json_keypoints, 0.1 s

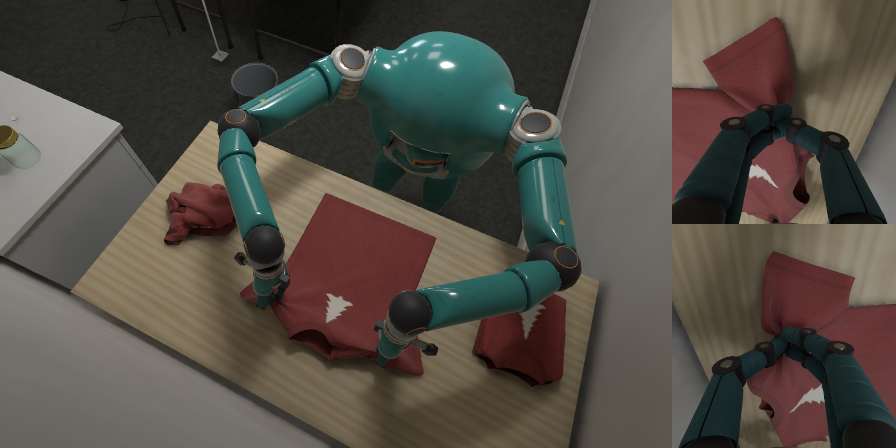R 649 -158 68, 14 0 -99, -99 -1 -14, 0, tips 0 -5 142, 12 5 144, -12 8 145. L 647 124 71, 14 -1 -99, 99 0 14, 0, tips 0 -2 140, 12 0 143, -12 1 143. Base. Camera 812 75 950, -40 -19 -90, -44 90 1
{"right": {"points": [632.1, -158.4, 186.8, 658.7, -157.9, 69.4, 638.9, -158.1, 66.6], "thumb": [0.0, -5.5, 142.5], "index": [11.5, 4.9, 144.1], "middle": [-11.5, 7.9, 145.4]}, "left": {"points": [630.8, 124.2, 190.3, 657.0, 123.5, 72.7, 637.2, 123.6, 70.0], "thumb": [0.0, -2.2, 140.4], "index": [11.5, 0.4, 143.4], "middle": [-11.5, 0.9, 143.1]}, "base": [0.0, 0.0, 0.000]}

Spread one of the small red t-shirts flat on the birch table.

{"right": {"points": [629.3, -158.5, 201.2, 660.0, -157.8, 84.8, 640.3, -158.1, 81.3], "thumb": [0.0, 14.1, 131.1], "index": [11.5, -10.8, 136.1], "middle": [-11.5, -10.1, 136.4]}, "left": {"points": [627.0, 125.0, 204.5, 658.4, 123.5, 88.2, 638.7, 123.5, 84.7], "thumb": [0.0, -17.8, 129.9], "index": [11.5, 14.6, 135.6], "middle": [-11.5, 14.3, 135.4]}, "base": [0.1, -0.1, 0.000]}
